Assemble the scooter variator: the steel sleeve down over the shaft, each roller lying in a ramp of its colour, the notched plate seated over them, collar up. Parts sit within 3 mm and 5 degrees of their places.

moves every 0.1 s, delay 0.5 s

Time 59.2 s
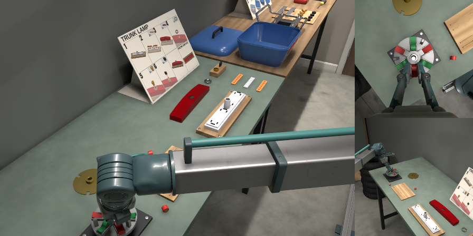C537 R463656361482594530587500549016e498602347

R517501576490506496500
R517501578490507496500
R517502579490507495500
R517508579490507495500
R517517579490506496500
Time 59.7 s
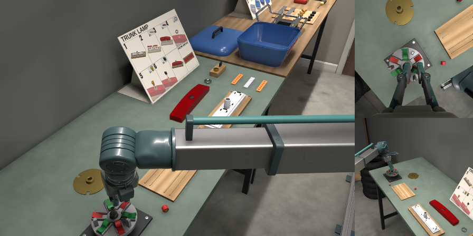C537 R466652376487596525589500546018e498598366

R517529576490506496500
R515537571490506497500
R512535557492505497500
R509528541495504498500
R505517523497502499500
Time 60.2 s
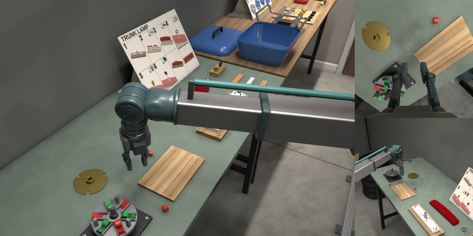C537 R472654408495599512593500537032e500599401

hold
hold
hold
hold
hold
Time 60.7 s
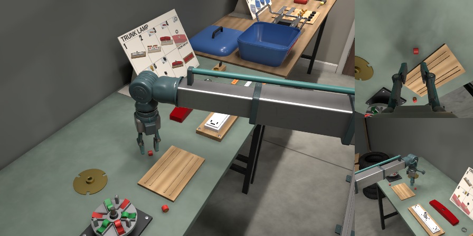C537 R477667433500600500595500530032e501610426

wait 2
R500504501
R500509501
R499513501
R499514500
R499512500
R500509500
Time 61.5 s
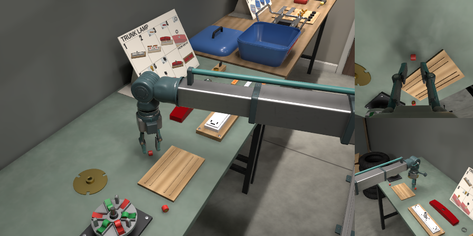C537 R477668434500600499595500530032e501610427

hold
hold
hold
R500500500500500500474
hold
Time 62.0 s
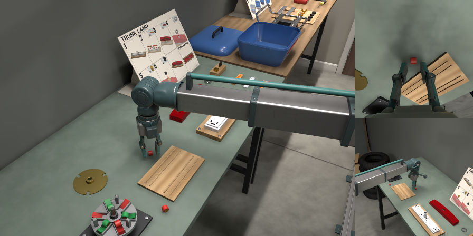C537 R477673434500600499595500530032e500615427

hold
hold
hold
hold
hold
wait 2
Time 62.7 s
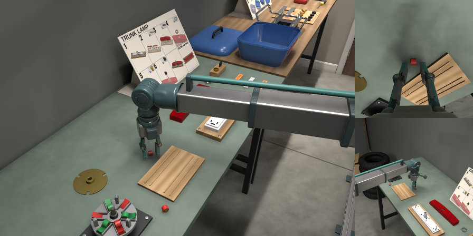C537 R477674435500600499595500530020e501615427

hold
R500493500
R499484499500499500500
R497468492499496500500
R493454481498490499500
R486446464495481498500
R480447448493473496500
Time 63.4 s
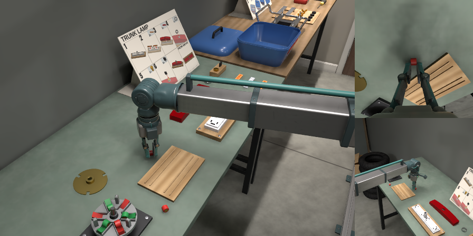C537 R477674435500600499595500530013e501615427

R475459435491466495500
R473472428491462493500
R472486424491460492500
R472493423491459491500
R472497423492459490500
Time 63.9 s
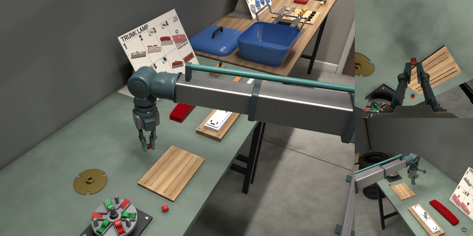C537 R474658427502600496590500543013e496600421

R472499424494459490500
R473500428495461490500
R475500434497464490500
R481502447498472492500
R486504462499480494500
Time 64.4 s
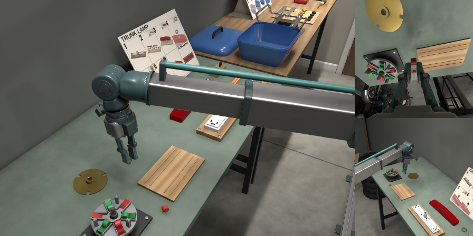C537 R464649397517598489555500583013e477595397

R493504479499489496500
R496504491
R499502497
hold
hold
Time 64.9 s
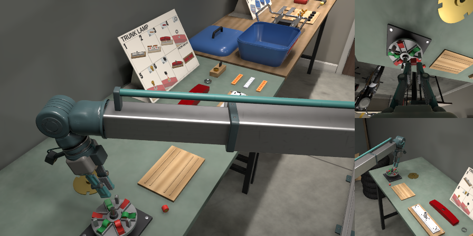C537 R454649370534594497508500600013e459597370

hold
hold
hold
hold
hold
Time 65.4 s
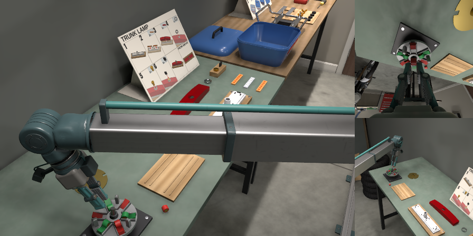C537 R453650367536593499501501600013e457598367

R501506500
R501512500
R501518500
R501520500
R500519500
R500517500
R500512500
R500508500
R500504500
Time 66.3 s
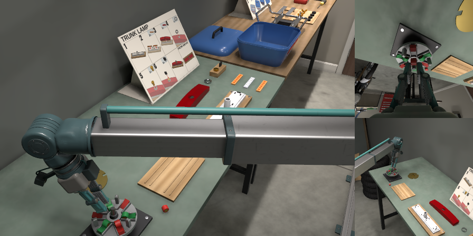C537 R453655367536593499501501600013e458602367

hold
hold
hold
R500500500500500500514
R500500500500500500503
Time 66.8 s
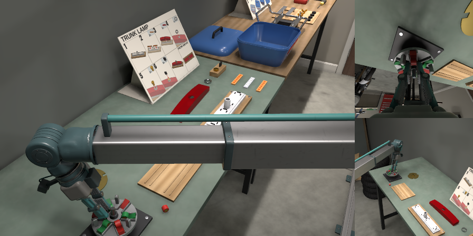C537 R453660367536593499501501600013e458607367

hold
hold
hold
hold
hold
hold
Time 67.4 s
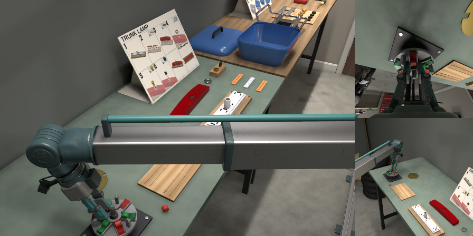C537 R453660367536593499501501600017e458607367

R500494500
R500487500
R501480500
R503478501500499501500
R511483504500495504500
R523490509500491507500
R541496515499485512500
R556499520498480516516
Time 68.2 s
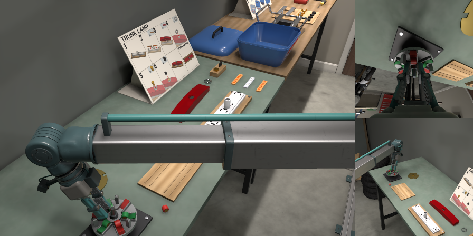C537 R453658367536593499501501600016e458604367

R566502524497476519500
R569506525496475520500
R561516522496478517500
R549526517496483514500
R531534511497489509500
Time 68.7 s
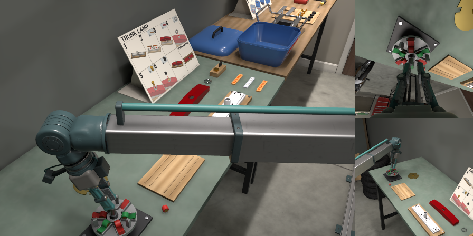C537 R462652370527596502490501599016e475598370

R516536506
R506529502499497502500
R502519500
R501509500
hold
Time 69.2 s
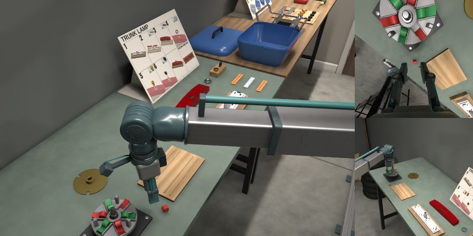C537 R486658379503600501460501592032e511603378

hold
hold
hold
hold
hold
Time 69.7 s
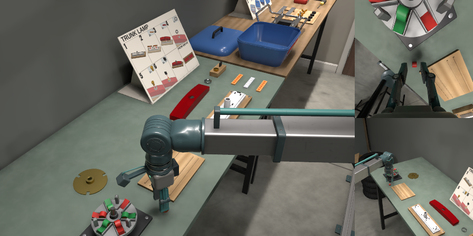C537 R489667380500600499457501590032e514610379

hold
R500505500
R499510500
R499514500
R499515500
R499513500
R500509500
R500505500
hold
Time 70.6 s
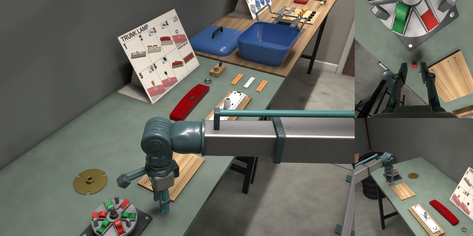C537 R489669380500600499457501590032e514612379

R500501500
R500501500500500500474
hold
R500500500
hold
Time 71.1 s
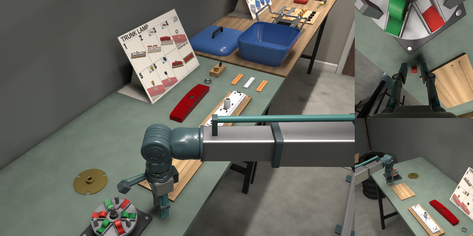C537 R489674380500600499457501590032e513615379

hold
hold
hold
hold
hold
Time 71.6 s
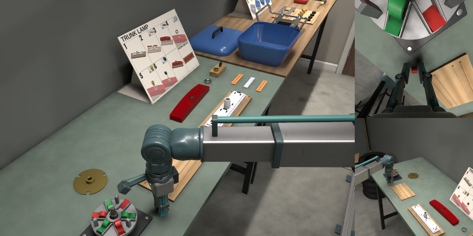C537 R489674380500600499457501590014e513615379

hold
R500493500
R500484500
R498467500500499501500
R493454499499496502500
R482446495497488506500
R469448491493480510500
R454459487489471515500
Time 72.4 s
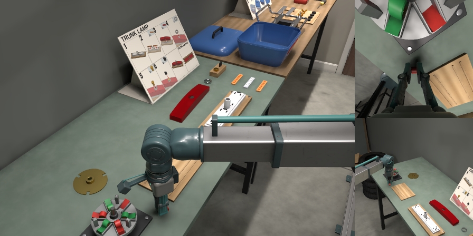C537 R489673380500600499457501590013e513614379

R445473485485465517500
R447487485485465516500
R455495487486470514500
R470501491490480509500
R483503495494489505500
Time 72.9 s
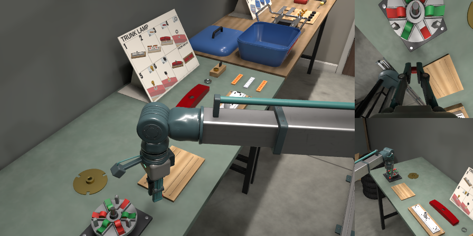C537 R482654378493600494444501583013e510597380

R493504498
hold
hold
hold
hold
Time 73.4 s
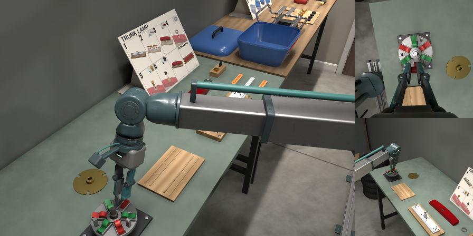C537 R464650373483594471415501553013e498597387

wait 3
R499505500
R499511499
R499517499
R500520499
R500518500
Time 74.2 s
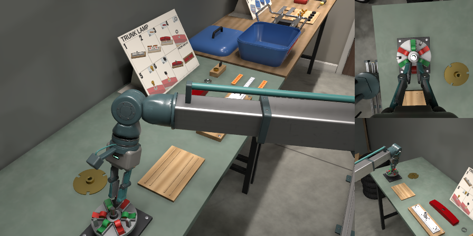C537 R463651372482593469414501551013e498598387

R500516500
R500512500
R500508500
hold
hold
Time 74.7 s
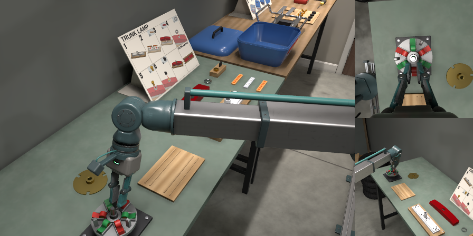C537 R463657372482593469414501551013e498604387

hold
R500500500500500500514
R500500500500500500503
hold
hold
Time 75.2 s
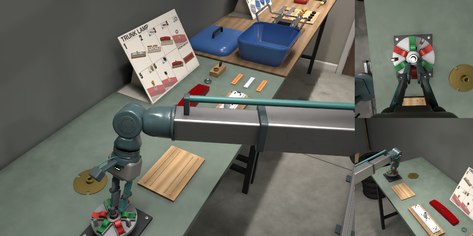C537 R463660372482593469414501551013e498607387

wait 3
R500494500
R500487500
R500480501
R498478503
R492483510502500499500
R483491520505500497500
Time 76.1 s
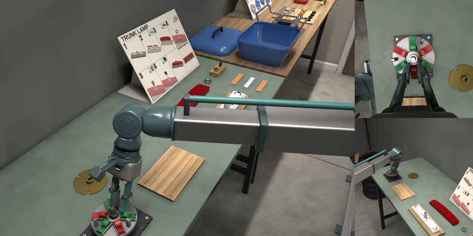C537 R463660372482593469414501551016e498606387

R471498535509500495500
R461503547512500493530
R454513557514500491500
R451523561515500490500
R452534559515500491500
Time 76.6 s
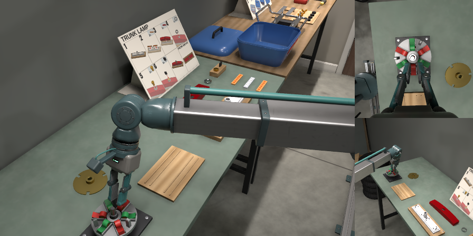C537 R462653374483594470414500551016e495600389

R456539554514500492500
R467534540511500494500
R478525528507500496500
R488514515504500498500
hold
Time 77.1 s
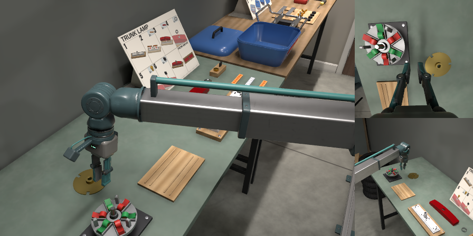C537 R444657394493599487414501551027e470602399

hold
hold
hold
hold
hold
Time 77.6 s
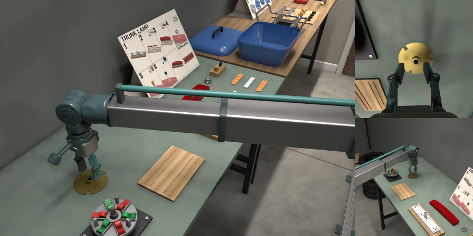C537 R433668407500600499414501551046e457611404

hold
R500505500
R499511499
R498516499
R498517499
R499513499
R499509500
R500505500
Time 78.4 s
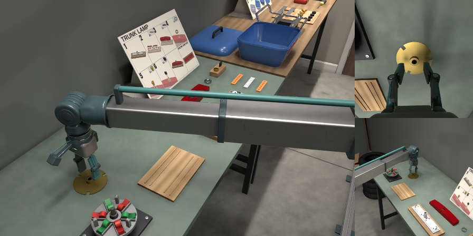C537 R433669408500600499414500551046e457612404

R500503500
hold
R500501500500500500466
hold
hold
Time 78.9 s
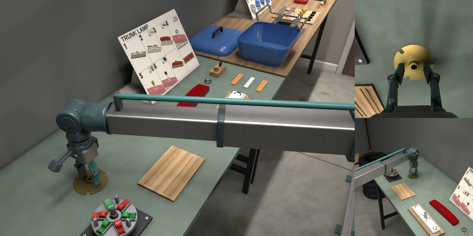C537 R432675407500600499414500551046e457617404

hold
hold
hold
hold
hold
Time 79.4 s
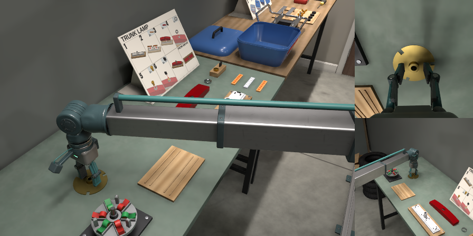C537 R432675407500600499414500551039e457617404

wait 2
R500493500
R501483499500499500500
R505467492500495500500
R511453483500489500500
R521445468500479500500
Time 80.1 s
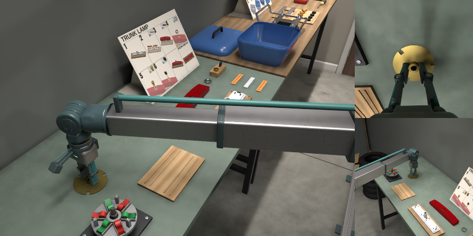C537 R432675407500600499414500551025e457617404

R530445454500469500500
R537456442500461500500
R542471436500457500500
R543485433500456500500
R542493436500458500500
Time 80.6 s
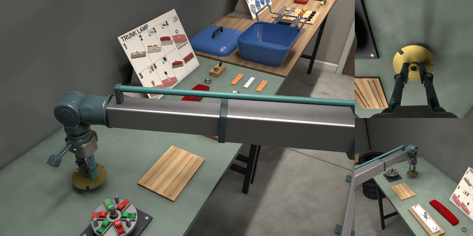C537 R435662403500600499409500541025e460605400

R535497446500464500500
R527499458499472500500
R517501474499482500500
R509502487
R503503495
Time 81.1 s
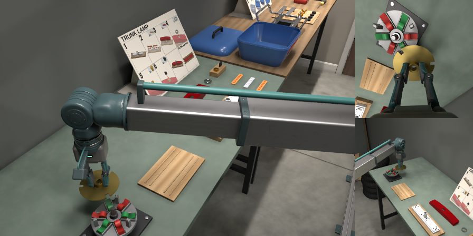C537 R452650378500600500401500484025e477595377

hold
hold
hold
hold
hold
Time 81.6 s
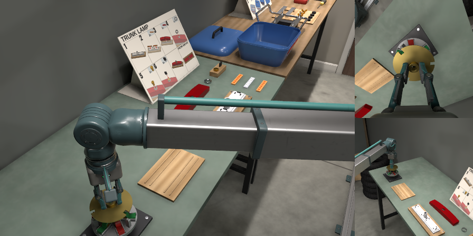C537 R459651367500600499409500459025e484595367

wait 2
R501501500
R501503500
R501505499
R501507499
R501510500
R501512500
R500514500
R500514500
